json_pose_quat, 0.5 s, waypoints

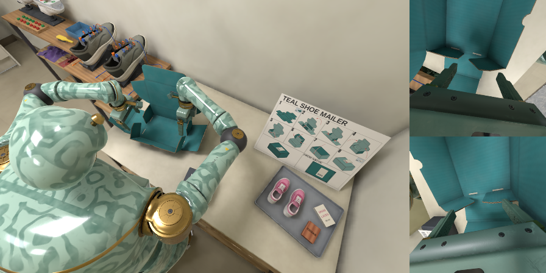R 527 -105 113, -23 2 -97, 97 -2 -23, 106. L 468 140 134, 13 -1 -99, -99 3 -13, 90. Base. Camera 70 -334 840, 50 14 -85, 30 -95 1
{"right": {"position": [0.527, -0.105, 0.113], "rotation": [0.085, -0.709, -0.696, 0.075], "gripper": 0.106}, "left": {"position": [0.468, 0.140, 0.134], "rotation": [0.044, -0.694, 0.717, -0.050], "gripper": 0.090}, "base": [0.000, 0.000, 0.000]}

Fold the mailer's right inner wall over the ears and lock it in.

{"right": {"position": [0.526, -0.106, 0.106], "rotation": [0.095, -0.707, -0.695, 0.087]}, "left": {"position": [0.489, 0.138, 0.114], "rotation": [0.055, -0.689, 0.720, -0.061]}}
